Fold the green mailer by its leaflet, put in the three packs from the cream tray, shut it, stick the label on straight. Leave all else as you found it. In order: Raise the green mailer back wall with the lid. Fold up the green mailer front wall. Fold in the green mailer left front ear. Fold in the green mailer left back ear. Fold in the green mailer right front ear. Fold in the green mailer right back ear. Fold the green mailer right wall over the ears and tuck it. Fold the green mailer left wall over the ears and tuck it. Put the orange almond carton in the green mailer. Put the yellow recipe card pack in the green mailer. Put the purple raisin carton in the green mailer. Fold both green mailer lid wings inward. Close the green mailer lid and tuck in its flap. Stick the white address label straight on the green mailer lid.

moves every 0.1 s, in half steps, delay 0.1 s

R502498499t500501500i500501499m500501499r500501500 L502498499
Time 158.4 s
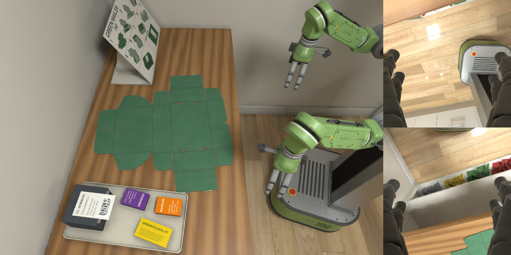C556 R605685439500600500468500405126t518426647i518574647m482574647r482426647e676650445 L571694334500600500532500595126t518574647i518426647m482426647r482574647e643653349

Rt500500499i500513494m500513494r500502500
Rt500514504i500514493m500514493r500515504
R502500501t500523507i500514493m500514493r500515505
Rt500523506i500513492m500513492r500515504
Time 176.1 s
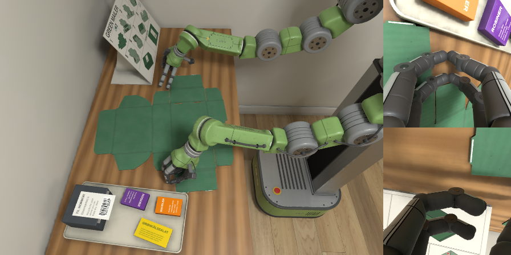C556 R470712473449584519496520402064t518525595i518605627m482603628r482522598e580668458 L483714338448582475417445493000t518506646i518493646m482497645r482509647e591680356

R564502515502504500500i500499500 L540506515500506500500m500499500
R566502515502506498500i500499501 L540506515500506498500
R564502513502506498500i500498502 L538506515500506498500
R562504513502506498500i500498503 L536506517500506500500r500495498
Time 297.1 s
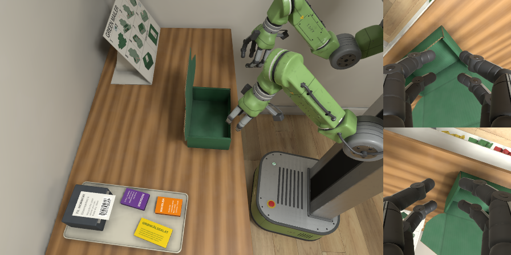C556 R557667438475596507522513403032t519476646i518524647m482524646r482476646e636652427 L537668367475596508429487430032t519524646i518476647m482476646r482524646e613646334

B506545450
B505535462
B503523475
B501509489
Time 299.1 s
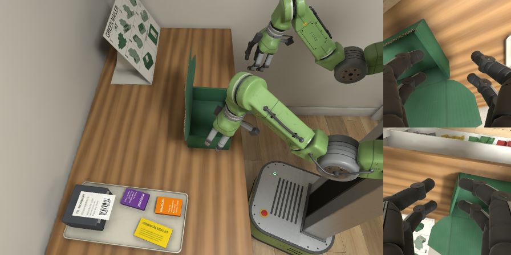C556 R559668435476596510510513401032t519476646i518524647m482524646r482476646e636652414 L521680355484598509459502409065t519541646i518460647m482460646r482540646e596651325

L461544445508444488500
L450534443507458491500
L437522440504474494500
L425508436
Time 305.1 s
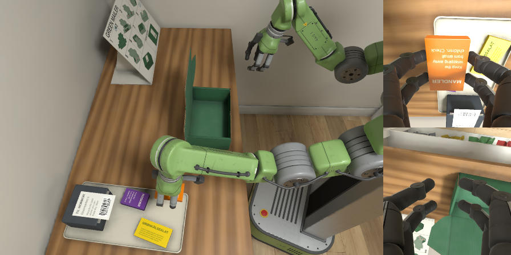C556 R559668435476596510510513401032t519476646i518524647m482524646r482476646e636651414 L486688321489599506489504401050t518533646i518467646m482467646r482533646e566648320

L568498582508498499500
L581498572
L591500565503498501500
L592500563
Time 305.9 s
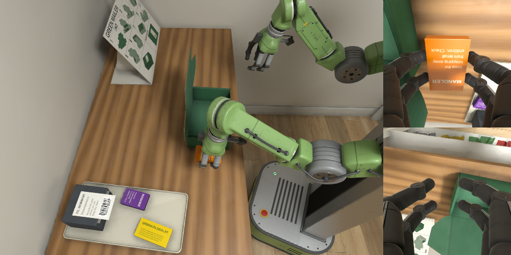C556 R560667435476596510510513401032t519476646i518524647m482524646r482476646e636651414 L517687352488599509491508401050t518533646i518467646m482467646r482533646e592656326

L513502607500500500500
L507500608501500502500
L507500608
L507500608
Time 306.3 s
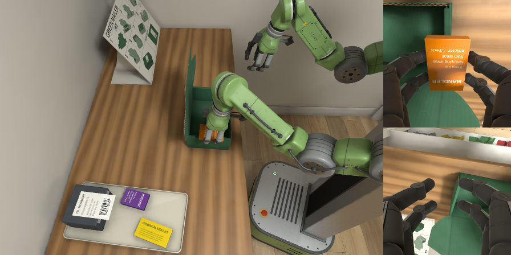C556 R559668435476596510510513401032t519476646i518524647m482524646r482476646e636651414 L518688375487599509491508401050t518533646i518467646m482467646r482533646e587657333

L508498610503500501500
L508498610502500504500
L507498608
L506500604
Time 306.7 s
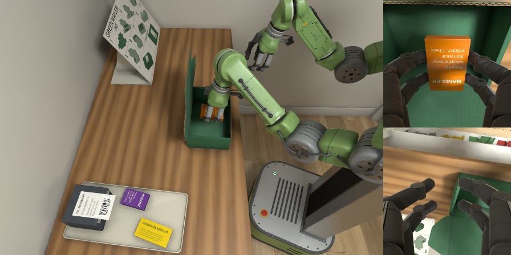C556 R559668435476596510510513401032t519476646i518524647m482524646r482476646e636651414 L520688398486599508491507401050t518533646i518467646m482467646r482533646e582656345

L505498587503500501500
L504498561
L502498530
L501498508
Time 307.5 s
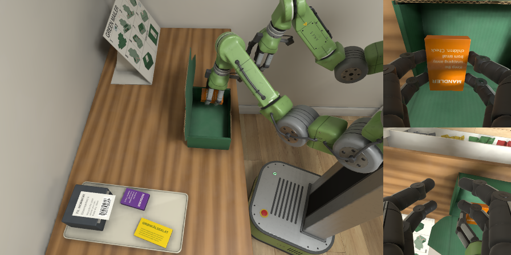C556 R559668435476596510510513401032t519476646i518524647m482524646r482476646e636651414 L520688412485598510491508401050t518533646i518467646m482467646r482533646e579654353

L502508499500500500500
L499524498497500497500
L497548499492500492500
L496574500490498487500
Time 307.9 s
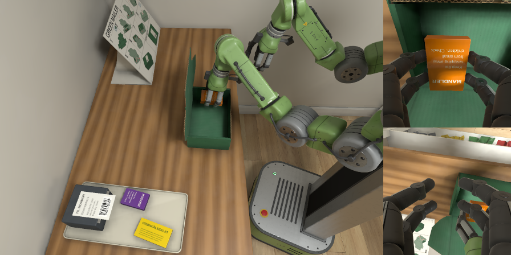C556 R560668435476596510510513401032t519476646i518524647m482524646r482476646e636651414 L520694412488599507491506401050t518533646i518467646m482467646r482533646e578654354

L497582499490498487500
L497570499492500491500
L499552498496500495500
L501536497499500498500
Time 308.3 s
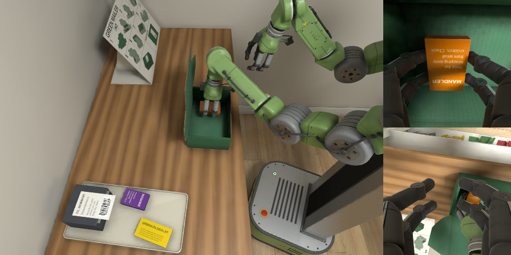C556 R559668435476596510510513401032t519476646i518524647m482524646r482476646e636651414 L519709412495600500492500400050t518533646i518467646m482467646r482533646e575655356

L503526497
L502518499502500499500
L502510499i499511498m499511498r499489498
L500502500500500500500
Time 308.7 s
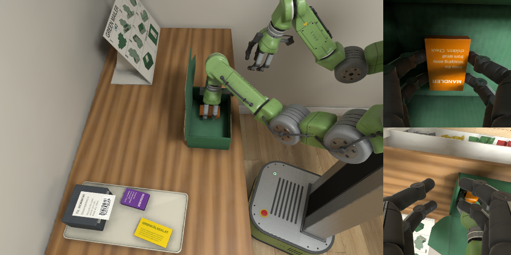C556 R559668435476596510510513401032t519476646i518524647m482524646r482476646e636651414 L519714412496600501492500400050t518533646i518467646m482467646r482533646e575656356

hold
Li499511498m499511498r499489498
L503498497i499511498m499511498r499489498
Li499511498m499511498r499489498
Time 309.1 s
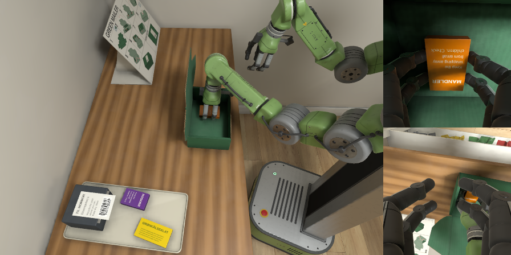C556 R559668435476596510510513401032t519476646i518524647m482524646r482476646e636651414 L519714412496600500492500400050t518533646i518467646m482467646r482533646e575656356

Lt501493499i499511498m499511498r499489498
Li499511498m499511498r499489498
Li499511498m499511498r499489498
L501498497i499511498m499511498r499488498
Li499511498m499511498r499488498
Li499511499m499511499r499488498
Li499511498m499511498r499488497
Li499511498m499511498r499488498
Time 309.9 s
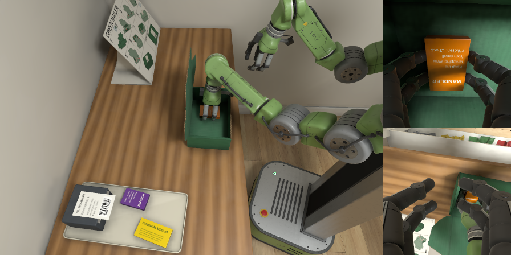C556 R559668435476596510510513401032t519476646i518524647m482524646r482476646e636651414 L519714411496600500493500400050t519533646i518467647m482467646r482533646e575656356

L499500498t500495499i499509498m499508498r499491498
Lt500498500i500503500m500503500r500497500
Lt500501500i500499500m500499500r500501500
Lt500501500i500499500m500499500r500501500
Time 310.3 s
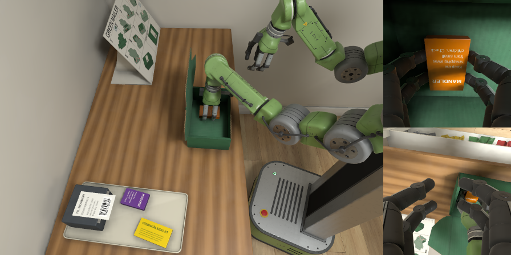C556 R559668435476596510510513401032t519476646i518524647m482524646r482476646e636651414 L519714411496600500492500400052t519534646i518465647m482466646r482534647e575656356

Lt500502500i500498500m500498500r500502500
Lt500502500i500498500m500498500r500502500
Lt500506500i500494500m500495500r500506500
Lt500506500i500492500m500494500r500506500
Li500491500
Li500493500
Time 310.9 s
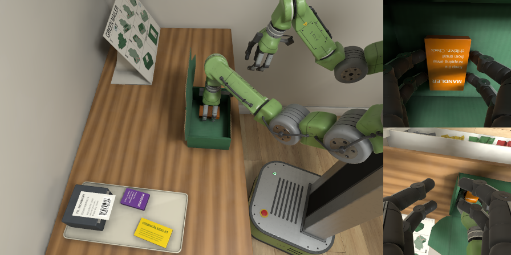C556 R559668435476596510510513401032t519476646i518524647m482524646r482476646e636651414 L519714411496600500492500400064t519540646i518460646m482460646r482540647e575656356

L502498499t499501500
L502496499
L502490499i500500501
L503470497502500504500i500503500
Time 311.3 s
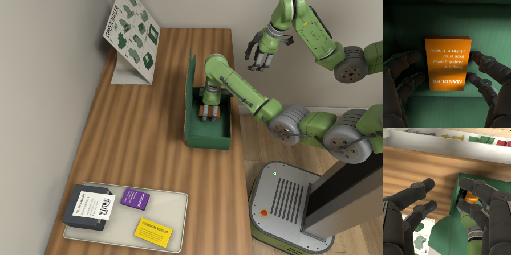C556 R559668435476596510510513401032t519476646i518524647m482524646r482476646e636651414 L519713411496600500493500400070t518541646i518455646m482459646r482541646e575656356

L504450494503500507500
L507424491507500512500
L510406487512502517500
L510412487512502517500i500501500
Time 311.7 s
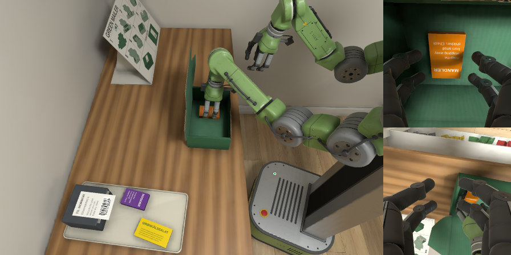C556 R559668435476596510510513401032t519476646i518524647m482524646r482476646e636651414 L520701410489599505492504400068t518541646i518458646m482459646r482541646e579656352

L506434489507500512500
L501462493505500507500
L501486497
hold
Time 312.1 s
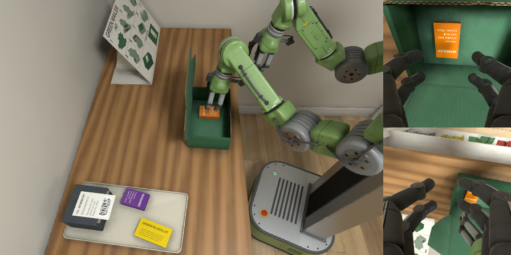C556 R560668435476596510510513401032t519476646i518524647m482524646r482476646e636651414 L521689409482598511491509401067t518541646i518458646m482459646r482541646e581656350

hold
L501498476i500501500
L498498449499500498500
L495496417
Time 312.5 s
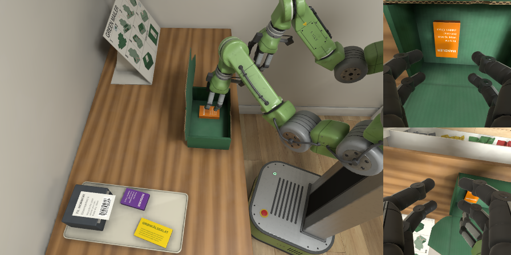C556 R559668435476596510510513401032t519476646i518524647m482524646r482476646e636651414 L520689406482598510491509401067t518541646i518459646m482459646r482541646e582657347

L492496395498500496500
L490498385498500496500
L492498384498500496500
L492496384498500496500
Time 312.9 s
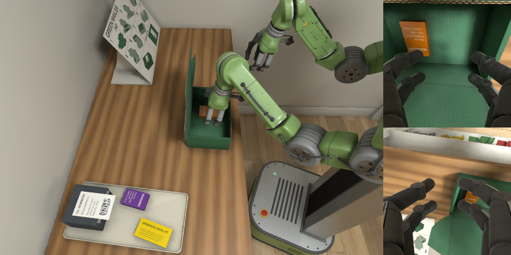C556 R559668435476596510510513401032t519476646i518524647m482524646r482476646e636651414 L519689384484598510491509401066t518541646i518459646m482459646r482541646e586659336

L492496384498500496500
L490496385498500496500
L490498387498500494500
L479498391
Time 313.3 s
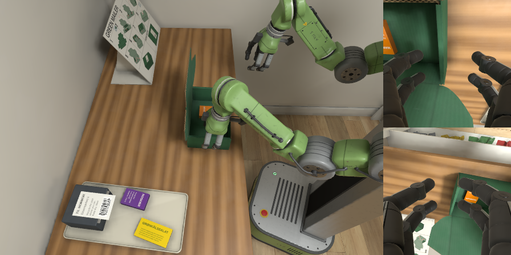C556 R559668435476596510510513401032t519476646i518524647m482524646r482476646e636651414 L516688360487599510491509401066t518541646i518459646m482459646r482541646e590659327

L464498400497504497500
L441498414497508499500
L420498425497512499500
L409498430497514499500
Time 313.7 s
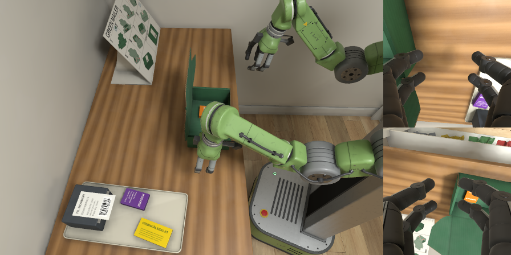C556 R560667435476596510510513401032t519476646i518524647m482524646r482476646e636651414 L507688340489599510487509401066t518541646i518459646m482459646r482541646e582655324

L409498430496514502500
L417498424494512502500
L427496416494512502500
L435494410493512503500
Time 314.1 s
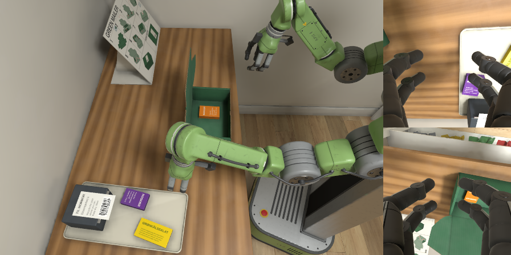C556 R559668435476596510510513401032t519476646i518524647m482524646r482476646e636651414 L488688325491599509477507403066t518541646i518459646m482459646r482541646e566650319

L440494406493512503500
L443494403491510504500
L444496404491510504500
L451506417492510501500
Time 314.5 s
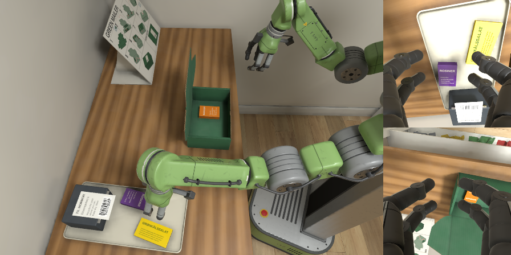C556 R559667435476596510510513401032t519476646i518524647m482524646r482476646e636651414 L476687305491599505469502405066t518541646i518459646m482459646r482541646e554643312

L461520434494508501500
L478530464496504500500
L493532488
L500520500498500501500
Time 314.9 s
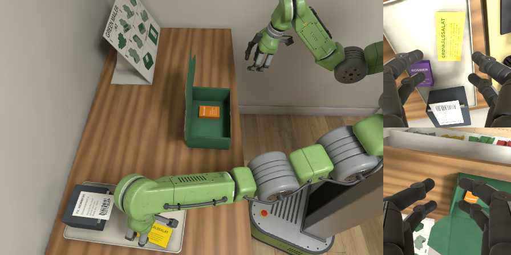C556 R559668435476596510510513401032t519476646i518524647m482524646r482476646e636651414 L468692293492600502465499406066t518541646i518459646m482459646r482541646e549640308

hold
hold
hold
hold
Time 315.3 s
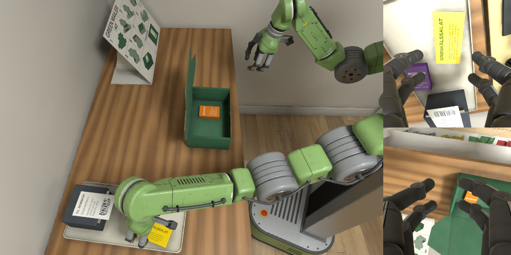C556 R559668435476596510510513401032t519476646i518524647m482524646r482476646e636651414 L468694293492600502465499406066t518541646i518459646m482459646r482541646e549641308

hold
L503498503
hold
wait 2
L501510502499500498500t500501500i500499500m500499500r500501500
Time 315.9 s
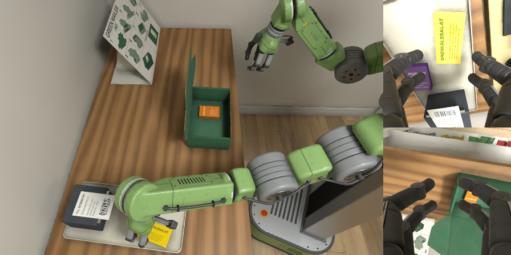C556 R559668435476596510510513401032t519476646i518524647m482524646r482476646e636651414 L468694293492600502465499406066t518541646i518459646m482459646r482541646e549641308

L497524503498498496500
L493540505500498496500
L493548505500498496500i500499500r500501500
L495550504
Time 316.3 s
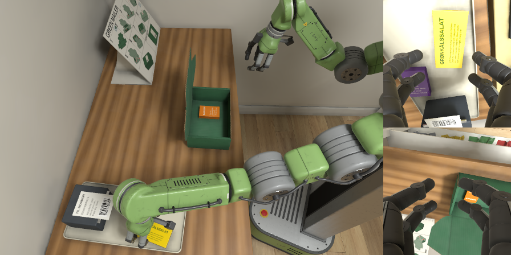C556 R559668435476596510510513401032t519476646i518524647m482524646r482476646e636651414 L467702294495600502466500406068t518542646i518458646m482458646r482542646e546640308

L497542503499498498500
L501536502
L501530502
L503524501
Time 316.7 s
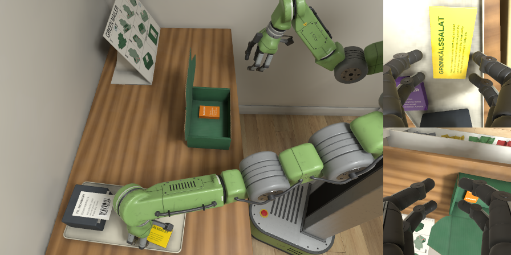C556 R559668435476596510510513401032t519476646i518524647m482524646r482476646e636651414 L466711294497600501467500406068t518542646i518458646m482458646r482542646e544641308

L503518503
hold
L503500501
hold
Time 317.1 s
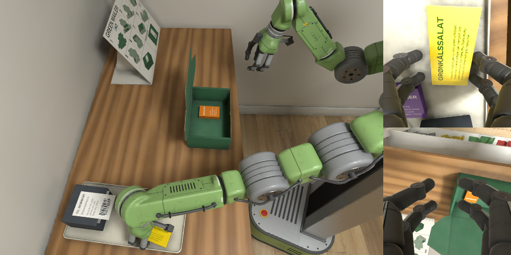C556 R559668435476596510510513401032t519476646i518524647m482524646r482476646e636651414 L466713295496600501467500406068t518542646i518458646m482458646r482542646e544641308

hold
Lt500495500i500505500m500505500r500495500
hold
Lt500495500m500505500r500495500
Lt500495500i500505500m500505500r500495500
Lt500495500i500505500m500505500r500495500
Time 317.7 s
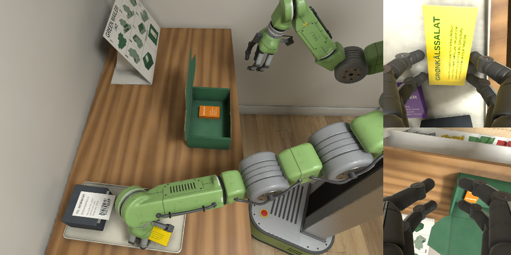C556 R559668435476596510510513401032t519476646i518524647m482524646r482476646e636651414 L466713295497600501467500406059t518537646i518462646m482463646r482537647e544641308

Lt500495500i500505500m500505500r500495500
Lt500501500i500505500m500499500r500500501
Lt500498500i500503500m500504500r500497500
Lt500494499i500508499m500509498r500491498
Lt500490498i500512498m500514497r500486497
hold
Lm500513498r500488498
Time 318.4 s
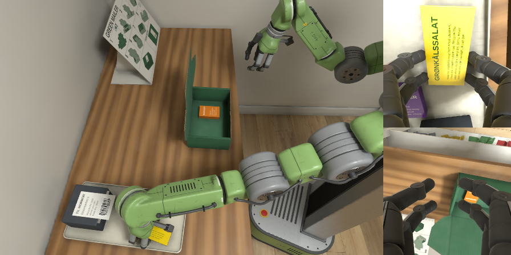C556 R559668435476596510510513401032t519476646i518524647m482524646r482476646e636651414 L466714295497600501467500406054t518534646i518464646m482465646r482534646e544641308

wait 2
L502488499
L503474501
L503454501
L504436500499500503500
L504416500501500506500
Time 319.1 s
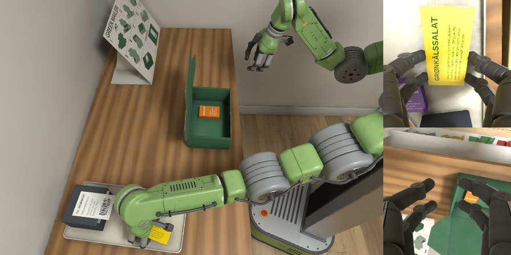C556 R559668435476596510510513401032t519476646i518524647m482524646r482476646e636651414 L466707294496600501467500406054t518534646i518464646m482465646r482534646e545641308

L507408506501500508500
L518418521503498507500
L531440541504496505500
L546468567504494500500
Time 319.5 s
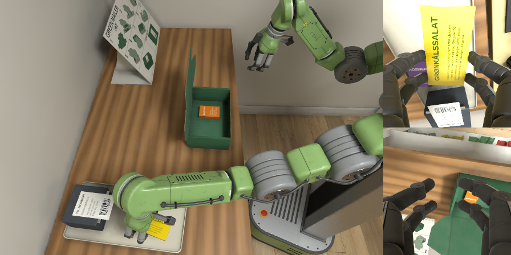C556 R559668435476596510510513401032t519476646i518524647m482524646r482476646e636651414 L468690297490599502468499405054t518534646i518464646m482465646r482534646e551642310

L558486584506492499500
L565498592508490499500
L565500592507490497500
L567500591507490497500
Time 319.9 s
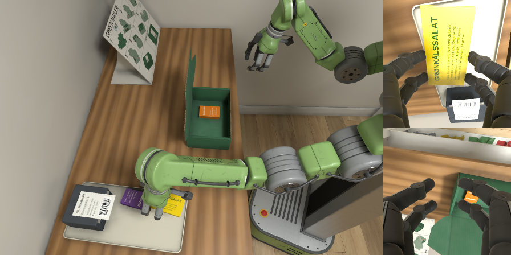C556 R559668435476596510510513401032t519476646i518524647m482524646r482476646e636651414 L480687314489599506474503404054t518534646i518464646m482465646r482534646e562649318

L572500587507490497500
L580502579506488498500
L587500571504488498500
L591500565504488498500
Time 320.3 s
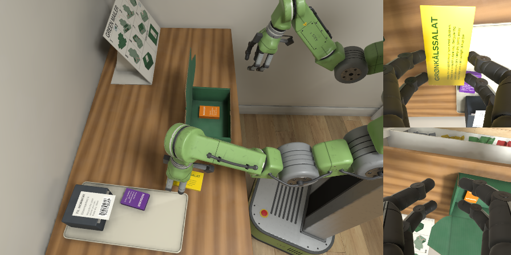C556 R559668435476596510510513401032t519476646i518524647m482524646r482476646e636651414 L495688331489599509482506402054t518534646i518464646m482465646r482534646e576655323

L591500565504488498500
Re498502501 L580502570502490499500e567506510
L565502576502492499500
L539502590502494499500
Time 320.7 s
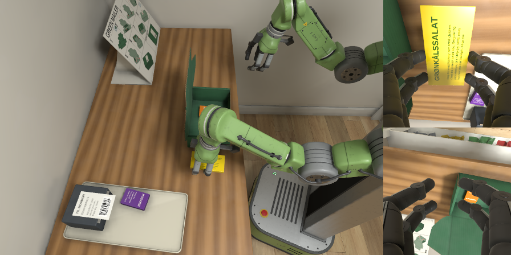C556 R559667435476596510510513401032t519476646i518524647m482524646r482476646e636651414 L513687345488599509490508401053t518534646i518464646m482465646r482534646e590657325

L513504601
L496502608501500502500
L493500610
L495500609
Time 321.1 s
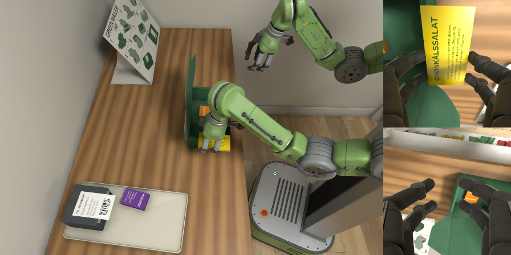C556 R559668435476596510510513401032t519476646i518524647m482524646r482476646e636652414 L515688367487599509491508401053t518534646i518464646m482465646r482534646e586658332

L495500605503500503500
L496498587
L498498562
L498498531501500502500
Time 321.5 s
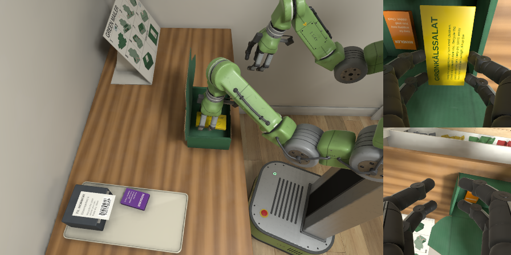C556 R559668435476596510510513401032t519476646i518524647m482524646r482476646e636652414 L514688387486599509492508401053t518534646i518464646m482465646r482534646e580657341

hold
hold
hold
hold
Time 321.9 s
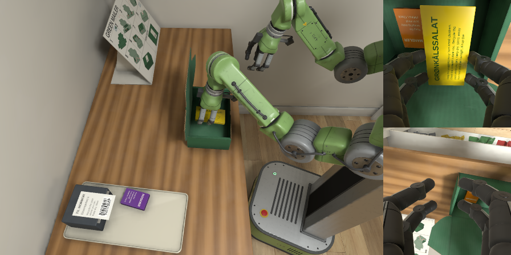C556 R559668435476596510510513401032t519476646i518524647m482524646r482476646e636652414 L513688389485598509492508401053t518534646i518464646m482465646r482534646e580657342

hold
L501500497
hold
L501500497
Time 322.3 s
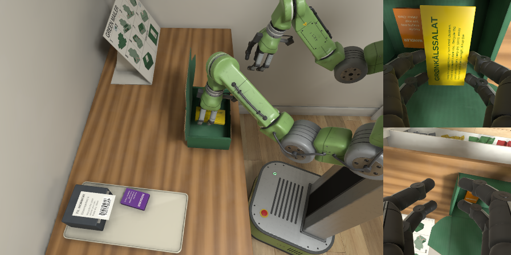C556 R559668435476596510510513401032t519476646i518524647m482524646r482476646e636652414 L513688389485598510492508401053t518534646i518464646m482465646r482534646e580657341

hold
hold
L502516499498500496500
L500538500495500493500
L500564500492500491500
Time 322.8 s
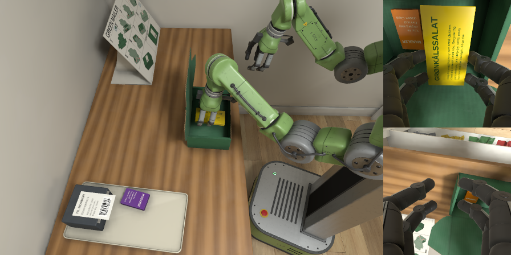C556 R559668435476596510510513401032t519476646i518524647m482524646r482476646e636652414 L513693389487599508492507401053t518534646i518464646m482465646r482534646e579657342

L499580503489498490500
L501578502489498490500
L500562500492500492500
L502544499498500496500
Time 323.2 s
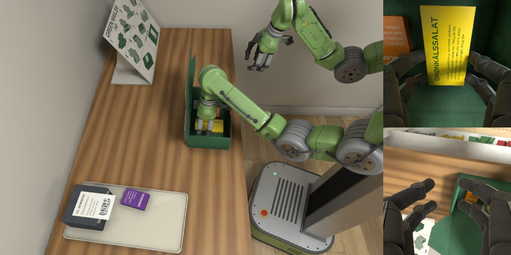C556 R559668435476596510510513401032t519476646i518524647m482524646r482476646e636652414 L513708389495600500493500400054t518534646i518464646m482465646r482534646e577659344

L502532499501500497500
L502520499
L501514497
L501506497500500500500
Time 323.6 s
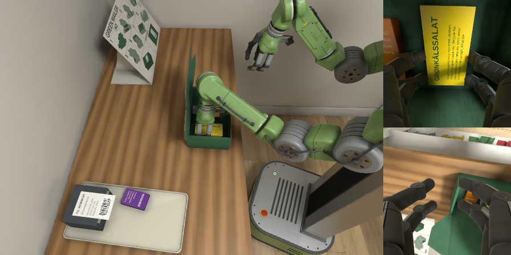C556 R559668435476596510510513401032t519476646i518524647m482524646r482476646e636652414 L513714389496600500493500400053t518534646i518464646m482465646r482534646e577660344

hold
L502500499
hold
Lt500494499i500509499m500509499r500491499
Lt500498500i500503500m500503500r500497500
Lt500501500i500499500m500499500r500501500
Lt500501500m500499500r500501500
Lt500502500i500498500m500498500r500502500
Lt500502500i500497500m500498500r500502500
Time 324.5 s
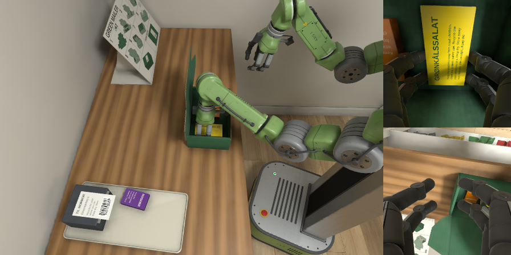C556 R559668435476596510510513401032t519476646i518524647m482524646r482476646e636652414 L513714389497600500493500400057t518536646i518463646m482462646r482537647e577660344

Lt500506500i500493500m500494500r500506500
Lt500508500i500491501r500506500
Lt500508500i500491501
Lt500503500i500492501
Li500493500
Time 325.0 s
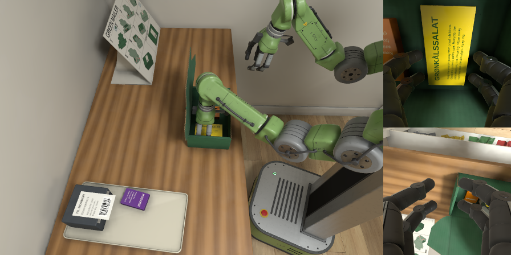C556 R559668435476596510510513401032t519476646i518524647m482524646r482476646e636652414 L513714389497600501493500400072t518544647i518457646m482457646r482542647e577660344

L502498499t500499500i500494500
L502492499t500499500i500495500
L502472499502500504500
L503448501504500509500i500504500
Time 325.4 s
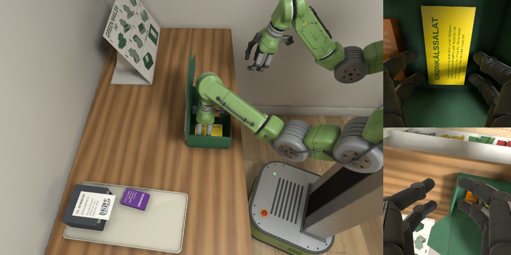C556 R559668435476596510510513401032t519476646i518524647m482524646r482476646e636652414 L513712389496600501493501400076t518543647i518451647m482457646r482542647e577660344

L508422503508500514500i500506500
L511404506512502517500
L509410507512502517500
L508432508507500512500
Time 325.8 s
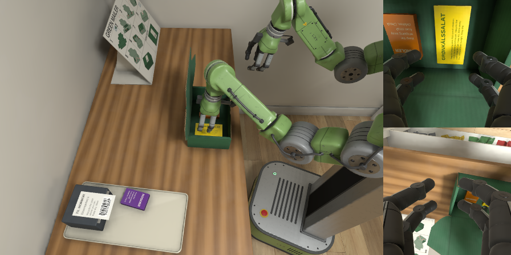C556 R560668435476596510510513401032t519476646i518524647m482524646r482476646e636652414 L514694391484598508491507401071t518543647i518456647m482457646r482542647e581659342

L506464504505500507500
hold
L499500498500500500500
hold
